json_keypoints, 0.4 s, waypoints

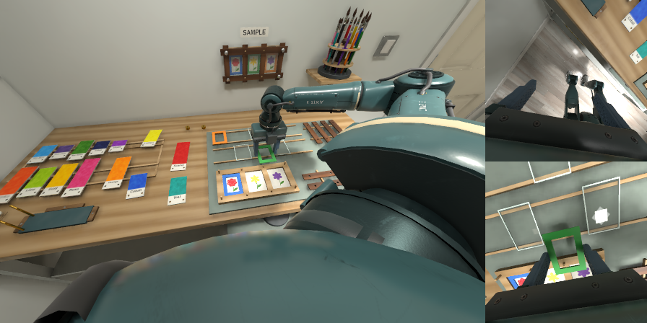R 371 -400 924, 0 0 -100, -51 -86 0, 63. L 331 251 1129, 0 0 -100, 0 -100 0, 110. Base. Head -40 48. Camera 90 -51 1355, 51 -43 -74, -64 -77 0
{"right": {"points": [370.7, -399.6, 1043.6, 392.3, -364.1, 923.5, 350.2, -436.0, 923.6]}, "left": {"points": [331.4, 251.5, 1248.9, 331.5, 186.4, 1129.0, 331.2, 316.4, 1128.9]}, "base": [0.0, 0.0, 0.000], "head": [-0.698, 0.836]}

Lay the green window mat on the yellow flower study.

{"right": {"points": [324.6, -316.4, 1037.8, 344.9, -281.3, 917.9, 304.2, -350.7, 917.8]}, "left": {"points": [331.5, 251.2, 1248.8, 331.7, 186.1, 1128.9, 331.5, 316.1, 1128.8]}, "base": [-0.2, -0.1, 0.000], "head": [-0.695, 0.835]}
